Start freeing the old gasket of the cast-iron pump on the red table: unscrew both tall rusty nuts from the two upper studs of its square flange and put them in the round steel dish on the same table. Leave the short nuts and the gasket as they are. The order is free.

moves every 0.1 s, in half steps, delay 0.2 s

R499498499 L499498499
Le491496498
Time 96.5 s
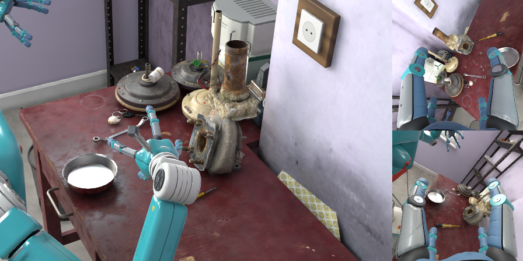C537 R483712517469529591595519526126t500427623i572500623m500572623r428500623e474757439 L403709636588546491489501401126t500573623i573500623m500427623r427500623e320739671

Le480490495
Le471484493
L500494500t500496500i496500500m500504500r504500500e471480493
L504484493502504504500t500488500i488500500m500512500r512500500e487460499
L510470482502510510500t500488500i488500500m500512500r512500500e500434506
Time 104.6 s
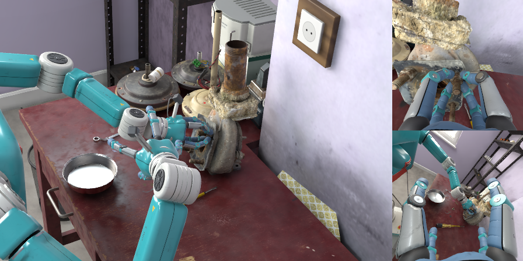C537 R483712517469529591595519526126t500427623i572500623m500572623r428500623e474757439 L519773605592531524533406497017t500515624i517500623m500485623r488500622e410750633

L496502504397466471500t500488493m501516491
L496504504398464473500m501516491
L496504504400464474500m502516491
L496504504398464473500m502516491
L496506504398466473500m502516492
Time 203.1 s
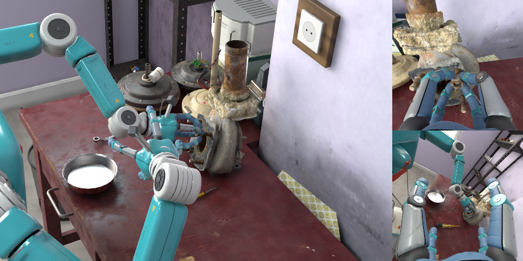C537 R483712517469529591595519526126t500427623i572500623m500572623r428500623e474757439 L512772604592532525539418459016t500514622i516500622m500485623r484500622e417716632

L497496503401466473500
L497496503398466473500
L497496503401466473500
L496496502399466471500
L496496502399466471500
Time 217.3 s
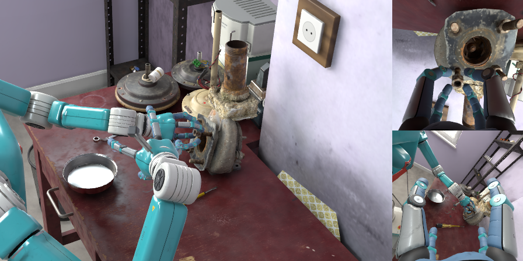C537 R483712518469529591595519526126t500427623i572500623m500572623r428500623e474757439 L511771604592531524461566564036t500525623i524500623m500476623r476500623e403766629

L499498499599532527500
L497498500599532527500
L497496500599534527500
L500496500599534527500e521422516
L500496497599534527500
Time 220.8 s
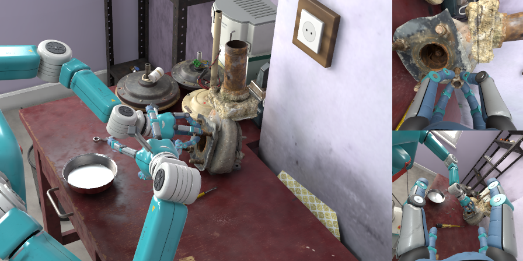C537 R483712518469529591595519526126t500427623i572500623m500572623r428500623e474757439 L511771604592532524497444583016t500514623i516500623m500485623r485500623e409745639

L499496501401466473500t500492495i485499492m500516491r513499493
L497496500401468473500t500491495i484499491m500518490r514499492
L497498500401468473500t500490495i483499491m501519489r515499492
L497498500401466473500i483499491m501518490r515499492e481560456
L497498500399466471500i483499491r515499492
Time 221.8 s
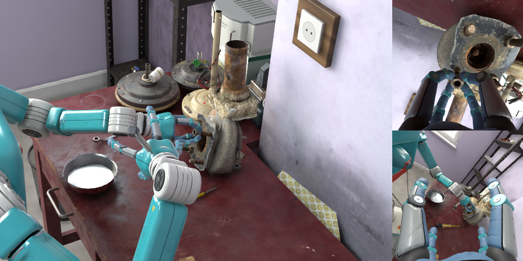C537 R483712517469529591595519526126t500427623i572500623m500572623r428500623e474757439 L511770604592532524467594502016t500514623i516500623m500485623r485500622e399778614

L500498497483494495500t500502500i502500500m500498500r498500500
L500496497562520515500t500503500i502500500m500497500r497500500
L499496499596534525500t500504500i503500500m500497500r496500500
L500494497600536526500t500507500i507500499m500492499r492500500e515458578
L500494497602534527500t500506500i505500499m500494499r494500500
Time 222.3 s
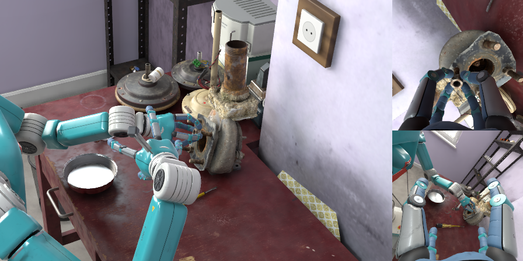C537 R483712518469529591595519526126t500427623i572500623m500572623r428500623e474757439 L511770604592531525471595488022t500517623i519500623m500482624r483500623e399778615

L499496499601534529500t500505500i504500500
L499496499599534527500m500498500r498500500
L497496500599534527500
L497496500599534527500e521432546
L500496500600534526500
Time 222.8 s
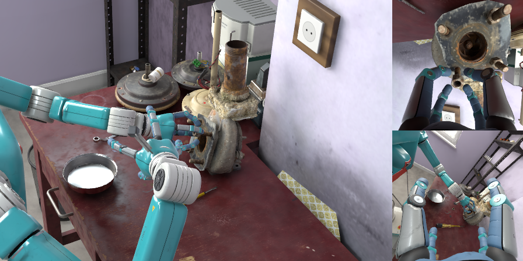C537 R483712518469529591595519526126t500427623i572500623m500572623r428500623e474757439 L511771604592531524464542583036t500525623i525500623m500475623r476500623e403763632

L500496500600534526500
L499496499599534527500
L499496499601534529500e522422514
L499498499599532527500
L499496499600532526500
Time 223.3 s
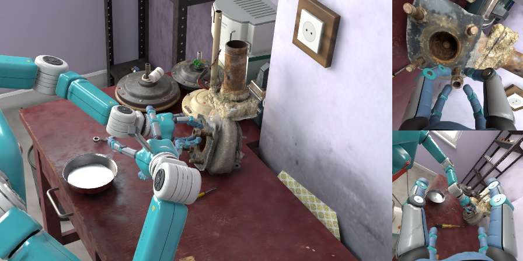C537 R483712518469529591595519526126t500427623i572500623m500572623r428500623e474757439 L511771604592531524496447585036t500525623i525500623m500475623r476500623e409743639

L499496499602534527500
L498496496599534527500e522422485
L498498496599532527500
L498498496599532527500
L499496499599534527500
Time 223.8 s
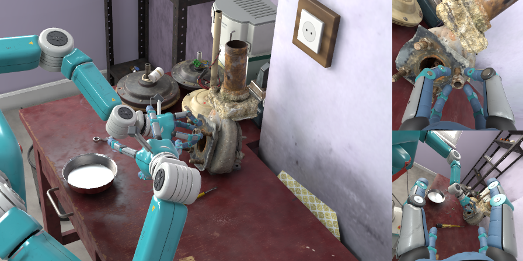C537 R483712518469529591595519526126t500427623i572500623m500572623r428500623e474757439 L511771604592531524529405511036t500525623i525500623m500475623r476500623e415723636

L499496499599534527500
L498498496601532529500t500496500i496500500m500504500r503500500
L497498497600532526500t500495500i495500500r504500500
L499498499593532525500t500495500i495500500m500505500r504500500
L499498499556518515500t500495500i495500500m500505500r504500500
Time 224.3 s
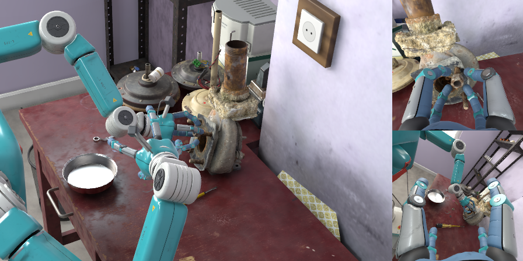C537 R483712518469529591595519526126t500427623i572500623m500572623r428500623e474757439 L511771604592531524538450422033t500523623i523500623m500477623r477500623e419706625

L499496499519506506500t500495500i495500500m500505500r504500500
Lt500495500i495500500m500505500r504500500
Lt500495500i495500500m500500499r504500500
L499496499493496496500t500501500i497500500m500499500r505500500
L500496500457484488500t500501499i500500499
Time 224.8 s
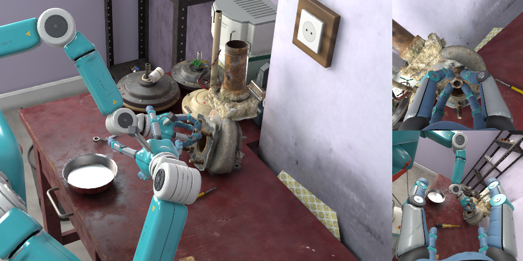C537 R483712518469529591595519526126t500427623i572500623m500572623r428500623e474757439 L511772604592532524530484406021t500516624i517500624m500482624r482500623e420702620

L499498501420474479500i500500499e491538546
L499496501402468474500t500494498i492500497m500507497r506500497
L499496501399466471500t500491497i487500495m500510496r509500495
L499496501399466471500i489500496
L499496501398466473500i488500495m500508497r511500495
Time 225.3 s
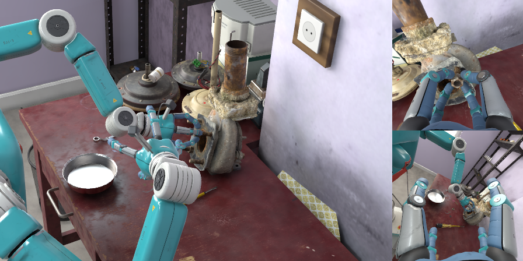C537 R483712517469529591595519526126t500427623i572500623m500572623r428500623e474757439 L511771604592532524540424449018t500515623i515500623m500483622r485500623e417713631

L499496501399468471500t500492497i487500494m500509496r513500494
L497496503401468473500t500491496i485500493m500511495r514500493
L499496501401466473500t500492496i487500493m500509495r513500493e481566518
L499498501401466473500t500491496i486500493m500511495r514500493
L499498501399466471500t500490495i484500492m499513494r516500492
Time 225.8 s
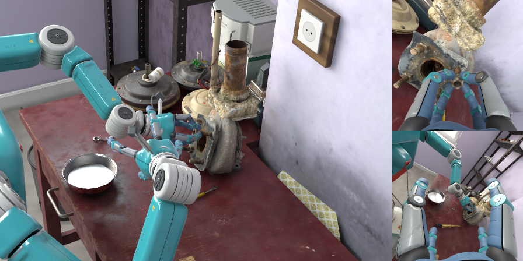C537 R483712518469529591595519526126t500427623i572500623m500572623r428500623e474757439 L511771604592532524518413546017t500514623i514500623m500484622r484500623e412732639

L499498501399466471500t500489494i483500491m499514493r517500491
L499498501401466473500m499514493
L499498501401466473500m499514493
L499498501401468473500m499514493e479566478
L499498501399468471500
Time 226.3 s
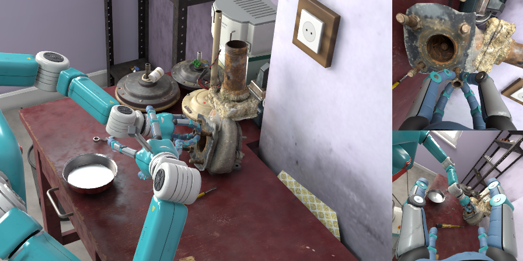C537 R483712517469529591595519526126t500427623i572500623m500572623r428500623e474757439 L511771604592532525481480596017t500513623i514500623m500484622r485500623e406753637

L499498501399466471500m499514493r516500492
L499498499401466473500m499514493
L499498499401466473500m499514493
L499496499398466473500m498514493r516499492e483552441
L499496499398466473500i482499490m498514493r516499491
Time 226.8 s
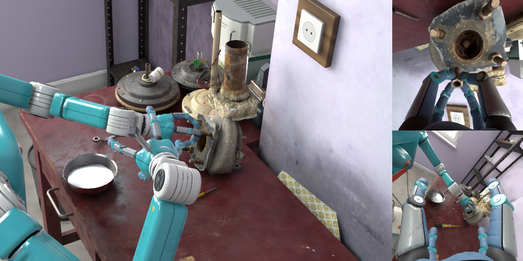C537 R483712517469529591595519526126t500427623i572500623m500572623r428500623e474757439 L511771604592531524460570559017t500513623i515500623m500484622r485500623e401771626

L499496499401466473500t500492496i486499493m499511495r512499494
L499496499401466473500t500497499i495500498m500504499r504500498
L499496499414470476500t500501500i501500500m500499500r499500500
L499496499486494495500t500502500i502500500m500498500r498500500e500502492
L501494499562520515500t500503500i502500500m500496500r496500500
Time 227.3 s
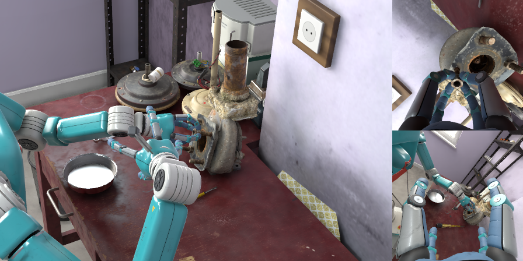C537 R483712517469529591595519526126t500427623i572500623m500572623r428500623e474757439 L511770604592532524478591464018t500515623i516500624m500483623r485500623e397781606

L501494499596532525500t500504500i503500499m500496500r495500500
L501494496602536527500t500508499i507500499m500493500r492500500
L500494494602536527500i508500498m500496500
L499496499599534527500t500504500i505500499e518444567
L499496499599534527500i501500500
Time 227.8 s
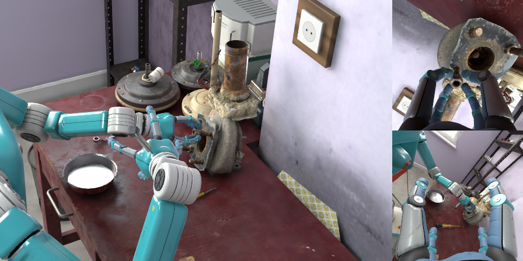C537 R483712517469529591595519526126t500427623i572500623m500572623r428500623e474757439 L511770604592531525462588529031t500522623i522500623m500477623r478500623e400773623

L499496499601534529500m500499501
L499496499599534527500
L499494499600534526500
L499496499599534527500e523426529
L500496497601534529500
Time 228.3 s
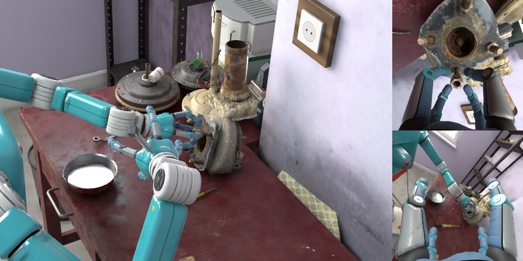C537 R483712518469529591595519526126t500427623i572500623m500572623r428500623e474757439 L511770604592531524473504596036t500524623i525500623m500475623r475500623e405755636

L499496499599532527500
L499498499599532527500
L499496499599534527500
L499496499599534527500e522422493
L497498497599532527500
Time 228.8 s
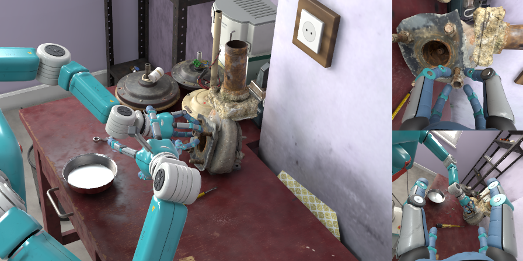C537 R483712518469529591595519526126t500427623i572500623m500572623r428500623e474757439 L511771604592531524512419558036t500524623i525500623m500475624r475500623e411735640

L499496499601532529500
L500496497599534527500
L500498497602534527500
L497498497602532527500
L497496497599532527500t500496500i496500500m500505499r504500500e514434451
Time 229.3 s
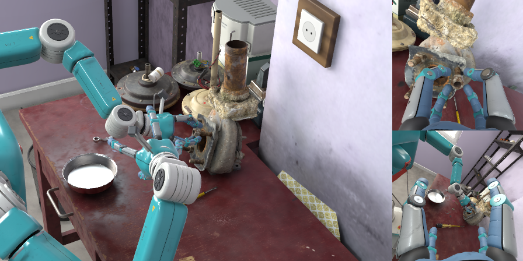C537 R483712518469529591595519526126t500427623i572500623m500572623r428500623e474757439 L511771604592531524537412471036t500524623i525500623m500475624r475500623e417716633

L497498497599534527500t500495500m500506499r505500500
L499498499593532525500t500495500i496500500m500506500
L499498499558518517500t500495500i495500500m500505500r505500500
Lt500495500m500504500r505500500
L499498499503500500500t500495500i495500500m500505500r505500500
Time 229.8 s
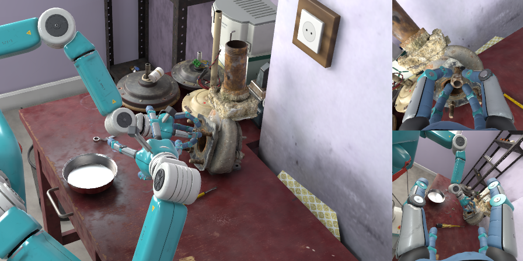C537 R483712517469529591595519526126t500427623i572500623m500572623r428500623e474757439 L510771604592531524531482407024t500518623i520500623m500481623r480500623e420702620

L499498499500500500500t500495500i495500500m500505500r505500500
Lt500501500i497500500m500501500r500500499
Lt500496498i494500497m500507497r507500497
L500498500491498498500t500491495i488500493m500513493r513500493
L499498499457486488500t500489495i486500493m500515492r515500493
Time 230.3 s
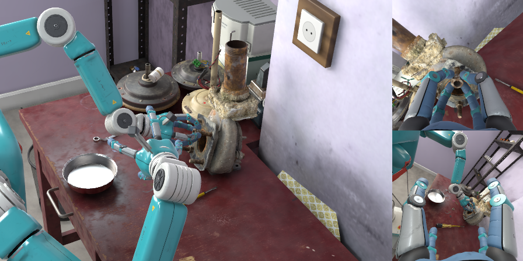C537 R483712517469529591595519526126t500427623i572500623m500572623r428500623e474757439 L510771604592531525531484406019t500516624i517500624m500484624r483500623e420702620

L499496499420474479500t500491495i487500493
L497496500402468474500
L497496500401466473500t500491495i486500493m500515492r514500493
L497496500401466473500t500490494i485500492m500516491r515500492
L497496500399468471500
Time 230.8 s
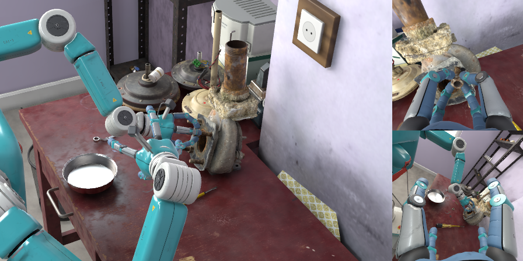C537 R483712518469529591595519526126t500427623i572500623m500572623r428500623e474757439 L510771604592532524540430441016t500514623i516500623m500485623r485500623e417713632

L499496501401468473500e483564531
L497496500401466473500
L497496500401466473500
L499496501401468473500
L497496500401466473500
